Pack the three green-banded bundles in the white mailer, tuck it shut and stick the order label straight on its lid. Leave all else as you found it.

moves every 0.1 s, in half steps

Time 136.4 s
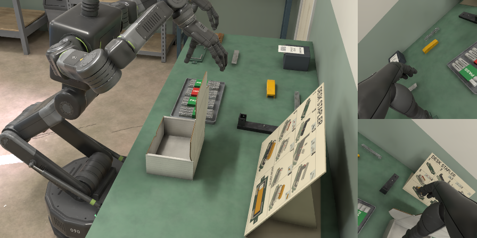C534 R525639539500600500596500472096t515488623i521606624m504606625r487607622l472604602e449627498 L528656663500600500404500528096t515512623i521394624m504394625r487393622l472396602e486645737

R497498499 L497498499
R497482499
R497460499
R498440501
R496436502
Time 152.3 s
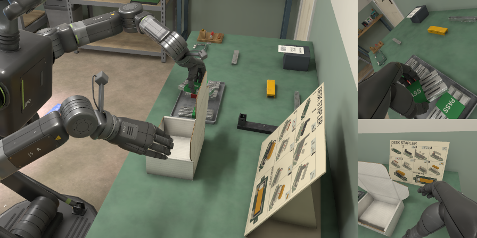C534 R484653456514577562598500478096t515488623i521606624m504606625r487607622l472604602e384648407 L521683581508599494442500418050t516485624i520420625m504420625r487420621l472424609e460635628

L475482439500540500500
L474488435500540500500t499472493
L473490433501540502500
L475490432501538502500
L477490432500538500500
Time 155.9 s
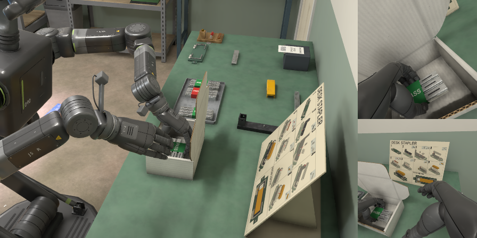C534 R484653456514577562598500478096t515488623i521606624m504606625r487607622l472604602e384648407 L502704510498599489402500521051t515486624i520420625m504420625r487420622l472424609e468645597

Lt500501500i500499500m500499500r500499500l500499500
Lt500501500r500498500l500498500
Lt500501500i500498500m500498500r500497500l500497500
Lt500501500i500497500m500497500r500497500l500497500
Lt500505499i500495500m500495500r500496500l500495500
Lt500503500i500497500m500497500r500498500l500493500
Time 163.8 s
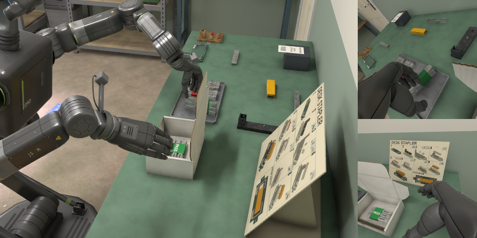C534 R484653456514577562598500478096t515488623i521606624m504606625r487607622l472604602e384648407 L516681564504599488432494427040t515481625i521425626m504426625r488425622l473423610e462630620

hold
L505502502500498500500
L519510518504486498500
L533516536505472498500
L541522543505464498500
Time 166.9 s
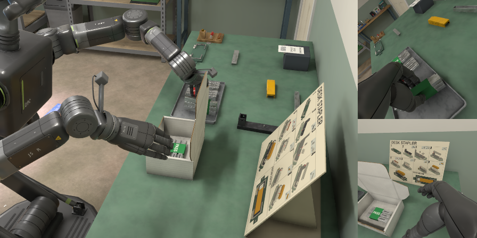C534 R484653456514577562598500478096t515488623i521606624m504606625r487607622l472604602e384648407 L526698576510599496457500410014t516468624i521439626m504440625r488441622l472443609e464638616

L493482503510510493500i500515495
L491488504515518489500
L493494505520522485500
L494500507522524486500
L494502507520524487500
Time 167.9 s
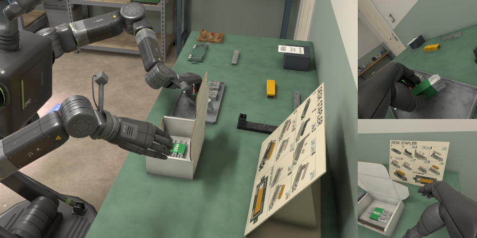C534 R484653456514577562598500478096t515488623i521606624m504606625r487607622l472604602e384648407 L523696581535592519434538435014t516469625i522440626m504440625r488442622l473443609e462635623

L497516497513506490500
L498510496507502495500
hold
L499500498500500500500
L501500497
L501502497t499483495i499511496m500503499
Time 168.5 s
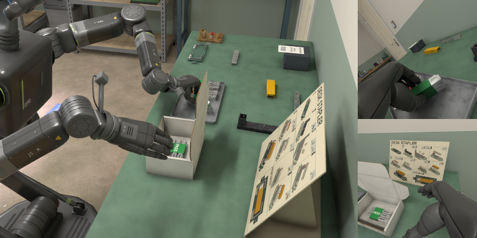C534 R484653456514577562598500478096t515488623i521606624m504606625r487607622l472604602e384648407 L523698581540589523434545440014t516469625i522440626m504440625r488442622l473443609e462636622

Lt500494499i499504499m500501500r500501500l500501500
Lt500501500i500499500m500499500r500499500l500499500
Li500498500m500498500r500498500l500498500
Lt500501500i501498500m500497500r500497500l500497500
Lt500502500i500498500m500497500r500497500l500497500
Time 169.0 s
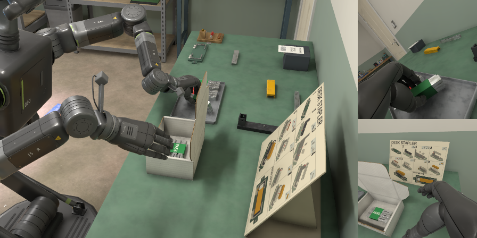C534 R484653456514577562598500478096t515488623i521606624m504606625r487607622l472604602e384648407 L523698581540589523434545440018t516471625i522438626m504438625r488440622l473441609e462636622

Lt500505500i500493500m500495500r500493500l500493500
Lt499509499i499489499m500490500r500488500l500489500
Lt499513499i500486499m500487500r500484500l499485500
Lt499516499i500484499m500483500l499483500
Lt499514499i500489500r500489500l500486500
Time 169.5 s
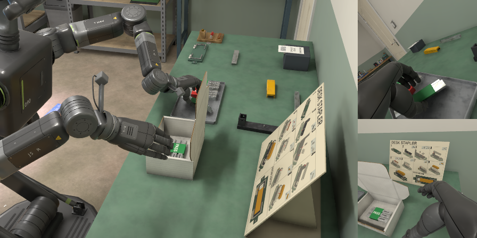C534 R484653456514577562598500478096t515488623i521606624m504606625r487607622l472604602e384648407 L523698581540589523434545440042t515483624i521425625m504426625r488425622l473427610e462636622

Lt500511499r500492500
Ll500495500
hold
Lt500500501
L494500492t500498501
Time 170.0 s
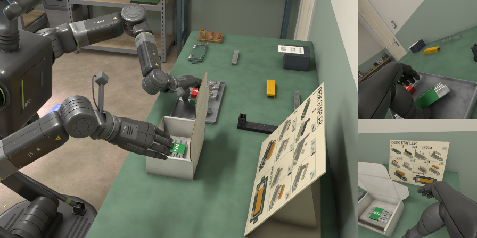C534 R484653456514577562598500478096t515488623i521606624m504606625r487607622l472604602e384648407 L523698581540589523434545440066t515497624i521416625m504416625r487415622l473414610e462636622

L486500484t500496501
L482500479t500495500
L482500479t500495500
L486496484496500506500t500496500
L493492490490500513500
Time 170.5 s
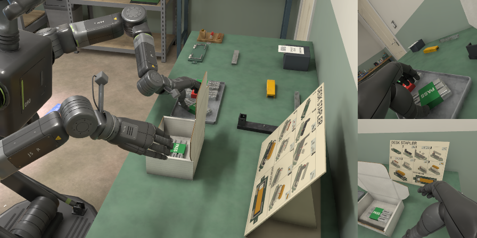C534 R484653456514577562598500478096t515488623i521606624m504606625r487607622l472604602e384648407 L518698577539589522434544439060t515491624i521416625m504416625r487415622l473414610e463636620

L501484497482500519500
L504482500478500525500e482480539
L509484505475500528500
L511488506475500528500
L515496509473500527500
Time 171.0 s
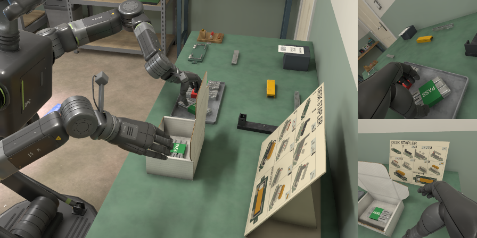C534 R484653456514577562598500478096t515488623i521606624m504606625r487607622l472604602e384648407 L519694577519598504427517433059t515491624i521416625m504416625r487415622l473414610e460633627

L516502511476500526500
L512504508484500518500
hold
hold
hold
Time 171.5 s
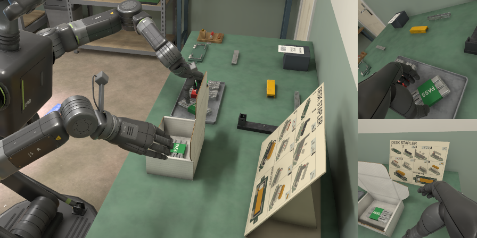C534 R484653456514577562598500478096t515488623i521606624m504606625r487607622l472604602e384648407 L520694579506599492426499432059t515491624i521416625m504416625r487415622l473414610e458635631

hold
L504520498502490499500
L504538498502482499500
L504546498500484500500
L502540499
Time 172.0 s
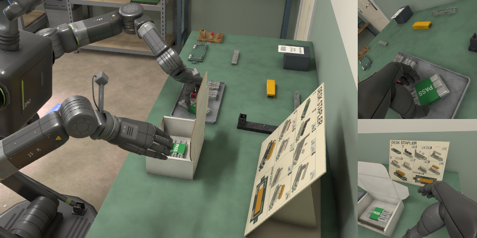C534 R484653456514577562598500478096t515488623i521606624m504606625r487607622l472604602e384648407 L520699579507599493432500427059t515491624i521416625m504416625r487415622l473414610e460638629

L501530497e501508502
L501522497
hold
L501504497
hold
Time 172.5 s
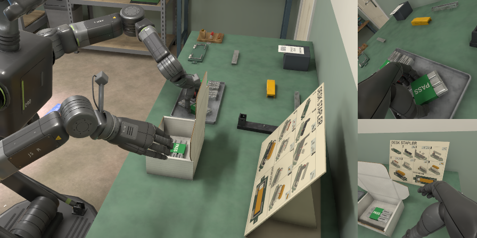C534 R484653456514577562598500478096t515488623i521606624m504606625r487607622l472604602e384648407 L521705579508599493433500426059t515491624i521416625m504416625r487415622l473414610e460639628

hold
Lt500495500i500505500m500505500r500505500l500504500
Lt500490500r500510500l500509500
Lt500495500i500505500m500505500r500505500
Lt500496500i500502500m500501500r500501499l500503499
Lt500485498i499507499m501503499r500502499
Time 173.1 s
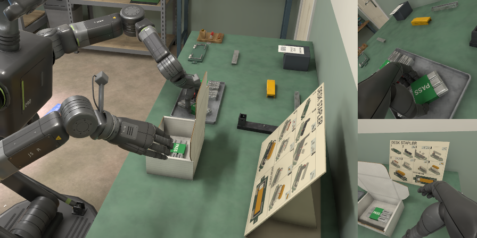C534 R484653456514577562598500478096t515488623i521606624m504606625r487607622l472604602e384648407 L520705579508599493433500426053t516488625i521420625m504420625r487420622l473422609e460639628

Lt501474495i499512498m501506499r500503499
L502486499t501470494i499515498m500507499
L502458499t501470493i500517497m500509498l500501500
L500432496500508500500m500510498r501504500l500503500
L498420490500524500500
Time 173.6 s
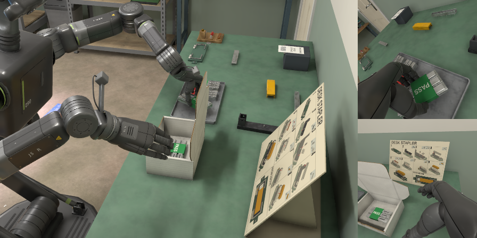C534 R484653456514577562598500478096t515488623i521606624m504606625r487607622l472604602e384648407 L520695578507599493430500429050t516485624i521420625m504420625r487420622l473423609e459636629

L495424483500534500500e479466527
L490434472500538500500e481468521
L483446455500538500500e487472510
L476462441500536500500
L472470427500538500500
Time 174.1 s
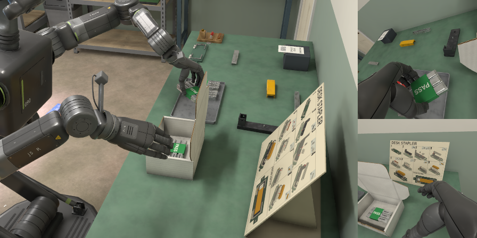C534 R484653456514577562598500478096t515488623i521606624m504606625r487607622l472604602e384648407 L516681568505599491411500455050t516485624i521420625m504420625r488420622l473424609e456629632

L469482420501538502500
L472484416500538500500t500472493
L473490414500538500500e509488472
L478492409500538500500
L481496412500536500500
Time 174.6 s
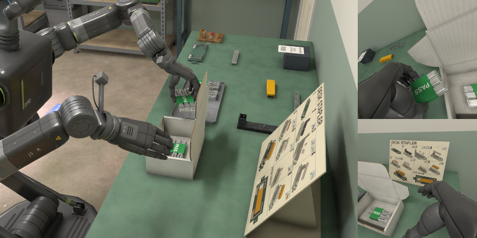C534 R484653456514577562598500478096t515488623i521606624m504606625r487607622l472604602e384648407 L508678547501600490401500487050t516486624i521420625m504420625r488420622l473424609e459627624

L482498410500538500500
L485500411500536500500
L486502403498536501500t500472494i500516498m501509498l500499500e514500452
L485506402498532501500e513500446
L485508395500524500500e514502433
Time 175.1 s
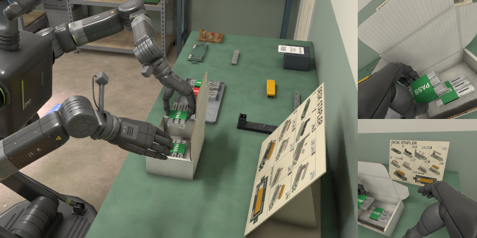C534 R484653456514577562598500478096t515488623i521606624m504606625r487607622l472604602e384648407 L504679523498599490402500518050t516486624i522420625m504420625r488420622l473423609e463627611

L485514395500514500500e514508422
L489514415e509508435
L496506456e502498469
Lt499473494i499515498l500501500e499498498
L503502501
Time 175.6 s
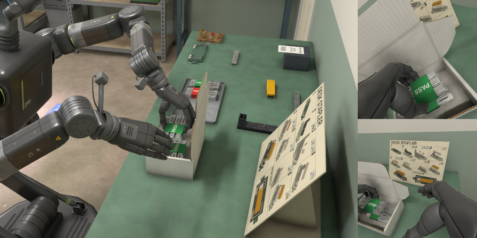C534 R484653456514577562598500478096t515488623i521606624m504606625r487607622l472604602e384648407 L502681510497599490402500522050t515486624i521420625m504420625r488420622l473423609e465628597

hold
L501506497
L501532497t500473495r500504499
L501564497
L502580499500500500500e508534503
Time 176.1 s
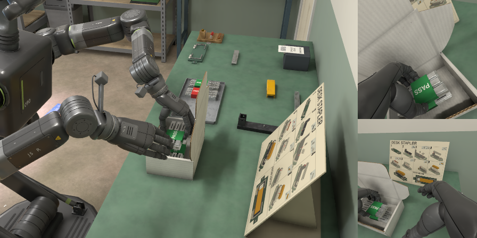C534 R484653456514577562598500478096t515488623i521606624m504606625r487607622l472604602e384648407 L502689510497599490402500522050t515486624i521421625m504420625r488420622l473424609e466632597

L502574499t501473494m500508498e506530504
L501556497
L501540497t500479496i500511499m500506499r500503500
L501520497t500493500i500504500m500502500r500501500
Lt500501500i500499500m500499500r500499500l500499500
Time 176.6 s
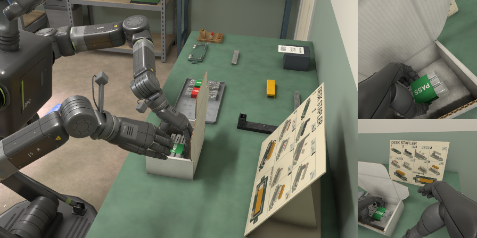C534 R484653456514577562598500478096t515488623i521606624m504606625r487607622l472604602e384648407 L502700510498599490402500522052t515487625i521420626m504420626r487420622l473424609e467638596

Lt500501500i500499500m500499500r500499500l500498500
Lt500501500i500498500m500498500r500498500l500497500
Lt500502500i500498500m500498500r500497500l500497500
Lt500505500i500496500m500496500r500495500l500495500
Lt500503500m500497500r500497500l500494500
Li500499500m500499500r500499500
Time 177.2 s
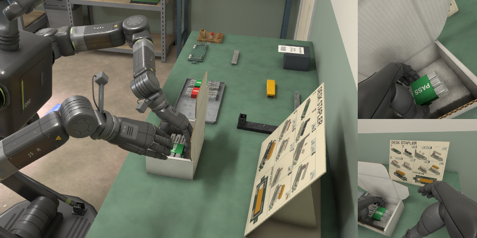C534 R484653456514577562598500478096t515488623i521606624m504606625r487607622l472604602e384648407 L502700510498599490402500522062t515492625i521415626m504415625r487415622l473416609e467638597

Lt500499500
Ll500498500
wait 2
L502460499500498500500t500498500i500501500m500501500
L502418504500494500500t500493500i500503500m500502500e491454510
L499396522500480500500t500499500i500500499m500501500e487438519
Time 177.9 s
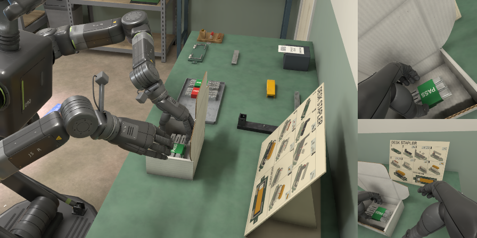C534 R484653456514577562598500478096t515488623i521606624m504606625r487607622l472604602e384648407 L502689511498599490402500519055t515487625i521418626m504417626r487415622l473413609e467634597

L498412545500468500500t500501500i500499500e484442529
L506442574500460500500m500499500
L516472596501460502500i500500501m500500499r500501500l499501500
L522496609501460502500i500501500m500500499
L523504612503460501500m500501500e485498574
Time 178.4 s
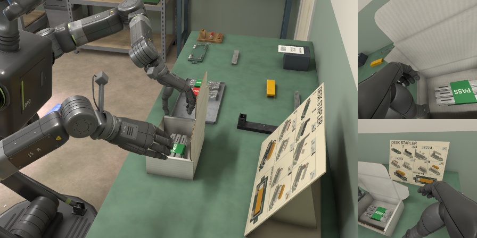C534 R484653456514577562598500478096t515488623i521606624m504606625r487607622l472604602e384648407 L504679533502599489401500484058t515490625i521417626m504417625r487416622l472414609e463626609

L523506612503462501500m500500501e480496574
L525506611500462500500e480500568
L528506612500460500500e479506566
L530508613503460501500e478510564
L535506609503462501500e477510558
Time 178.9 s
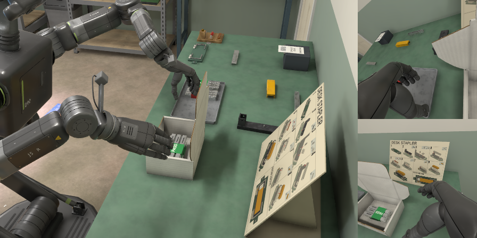C534 R484653456514577562598500478096t515488623i521606624m504606625r487607622l472604602e384648407 L511680563505599491413500451058t515490625i521417625m504417626r487416622l472414609e458626626

L538506610500460500500e477512556
L539504608500460500500e478512549
L539506609502460499500e478510545
L539504609503462501500e481512537
L539504609500462500500e482510534
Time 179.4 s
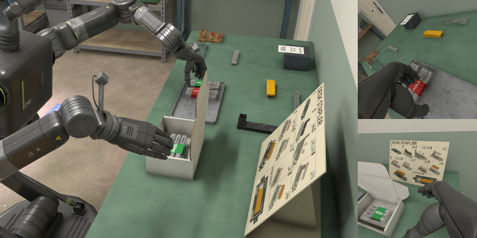C534 R484653456514577562598500478096t515488623i521606624m504606625r487607622l472604602e384648407 L521681591507599493434499424058t515490625i521417625m504417626r487416622l472414609e454629637

L540506607500462500500e482508530
L540508607502460499500
L539508608502460499500
L535518600502460499500
L530540579500460500500
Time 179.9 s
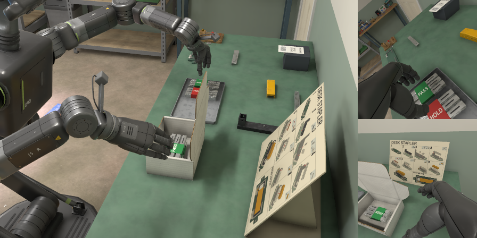C534 R484653456514577562598500478096t515488623i521606624m504606625r487607622l472604602e384648407 L530684619510599496465500406058t515490625i521417625m504417626r487416622l472414609e452633641

L522558554501462502500
L510546524502476499500
L505518507502490499500
hold
hold
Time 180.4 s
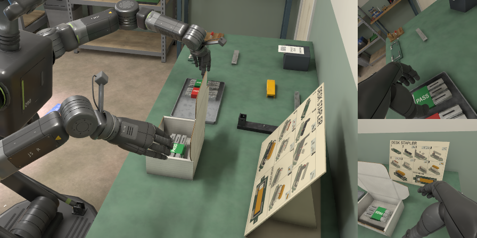C534 R484653456514577562598500478096t515488623i521606624m504606625r487607622l472604602e384648407 L532692624510599498479500402058t515490625i521417625m504417626r487416622l472414609e454637639

hold
L503524497e499504503
L503546497e501512502
L503550497
L501536497
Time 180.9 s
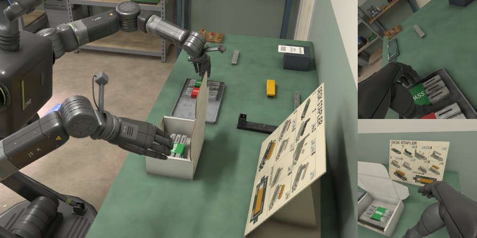C534 R484653456514577562598500478096t515488623i521606624m504606625r487607622l472604602e384648407 L533699624510599498479500402058t515490625i521417625m504417626r487416622l472414609e455638638

L501526497
L501520497
L501520497
L501520497
hold
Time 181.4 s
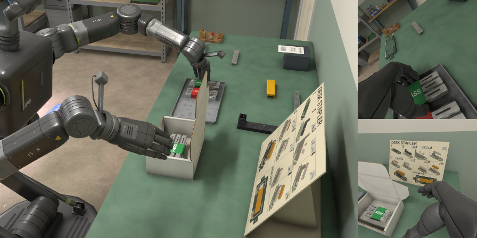C534 R483653455514577562598500478096t515488623i521606624m504606625r487607622l472604602e384648407 L532704624510599498479500402057t515489625i521417625m504419625r487416622l472414609e455641638

L501508497m500498500
hold
L502506499m500497500
hold
Lt500496500i500505500m500504501r500505500l500506500
hold
Lt500496500i500505500m500504501r500505500l500506500
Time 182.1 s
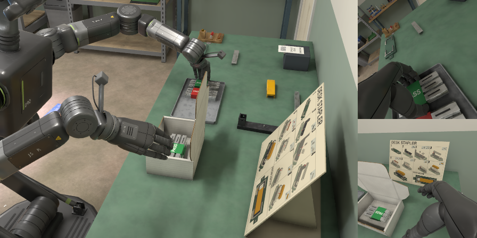C534 R484653456514577562598500478096t515488623i521606624m504606625r487607622l472604602e384648407 L533704624510599498479500402053t515489625i521420626m504421626r487421622l472420609e456641638

Lt500499500i500501500m500500499r500506500l500505500
Lt501488499i500505499m500502499
Lt501477497i500510499m500505499r500502500
Lt502468494i499514498m500507499r500503499
Lt501470494r500504499
L502486499t501469493i499516497m500510498l500502500
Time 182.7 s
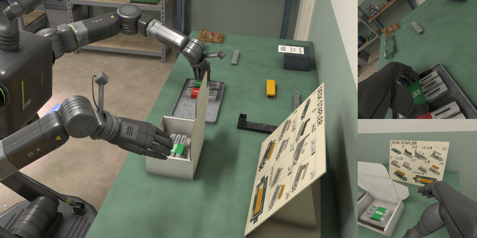C534 R484653456514577562598500478096t515488623i521606624m504606625r487607622l472604602e384648407 L532704624510599498478500402050t516487625i521422625m504422625r487422622l472424609e455641638

L502456499500502500500
L501426493500510500500e483468516
L496412486500524500500t500470493e476458524
L492418471500536500500
L486436454500540500500t500472494m501509498
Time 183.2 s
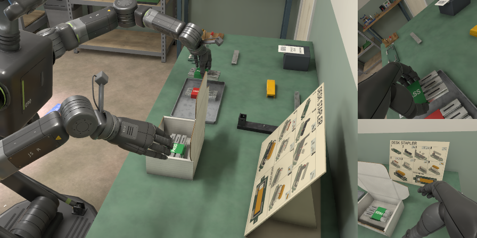C534 R484653456514577562598500478096t515488623i521606624m504606625r487607622l472604602e384648407 L531688621510599496464500407050t516487625i520421625m504422625r487422622l472426609e452634641

L481460432500540500500
L476476415500542500500t499473494i500515497
L472484401500542500500i500515498r501504499e496488502
L468490398500540500500t499474495i500514498e498486496
L468492398500540500500
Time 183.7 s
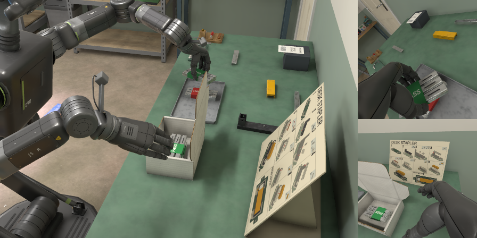C534 R484653456514577562598500478096t515488623i521606624m504606625r487607622l472604602e384648407 L526682603508599493436500423050t515487624i521422625m504422625r487422622l472426609e451630642

L469492400501540502500m500508499r500503500
L470494397501540502500
L471492395500540500500e513490479
L470492397498540501500e510488478
L468490396498540501500e511488475
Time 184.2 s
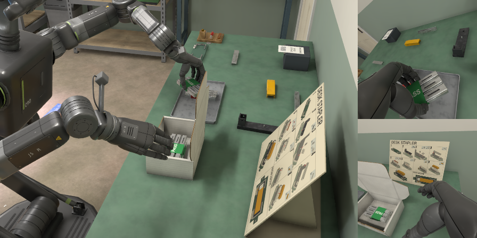C534 R484653456514577562598500478096t515488623i521606624m504606625r487607622l472604602e384648407 L516680575505599491412500453050t514487624i521422625m504421626r487421622l472426609e454628635

L470490397500540500500e513490470
L473496398500540500500e516494467
L476496395500540500500e516496462
L477498394498540501500e518498457
L480496395500540500500e517498455
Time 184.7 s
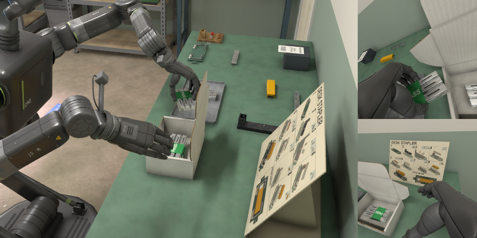C534 R484653456514577562598500478096t515488623i521606624m504606625r487607622l472604602e384648407 L509678548502599490401500487050t514487624i521422625m504421626r487421622l472426609e459626624

L482500394500540500500e518500451
L483502392500540500500e518500442
L482504390498536501500t501475495i500513498e518502435
L483508387498528501500e516504427
L484512385500516500500
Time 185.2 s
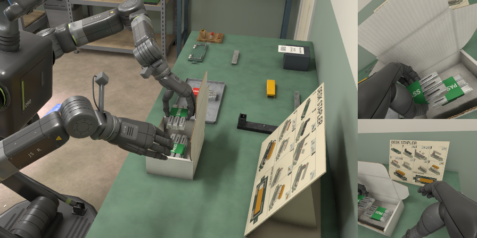C534 R484653456514577562598500478096t515488623i521606624m504606625r487607622l472604602e384648407 L504679521498599490402500519050t514487624i521422625m504421626r487421622l472426609e464626607

L487514412
L492512453
L501502488
hold
hold
